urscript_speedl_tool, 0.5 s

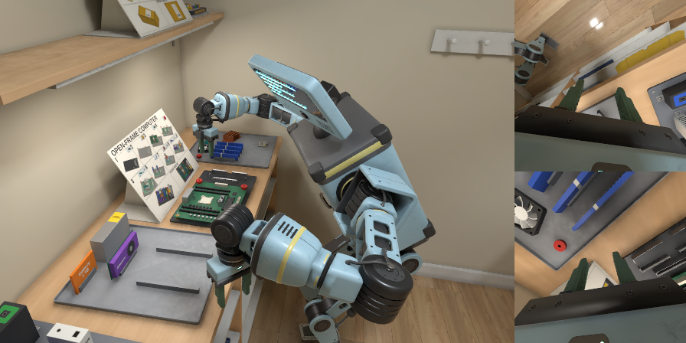R -211 714 1418, 0 100 -1, 79 -1 -61, 45. L -44 674 590, -1 100 0, -82 -1 -57, 58. Base. Camera 786, 1 50 87, 100 -2 0

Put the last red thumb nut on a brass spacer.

speedl(in_tool([0.062, -0.143, 0.036, 0.01, 0.00, -1.28]), a=5) # right
rq_move(151) # right
speedl(in_tool([0.000, 0.000, 0.000, 0.00, 0.00, 0.00]), a=5) # left
rq_move(122) # left
set_base([0.000, 0.000, 0.000])
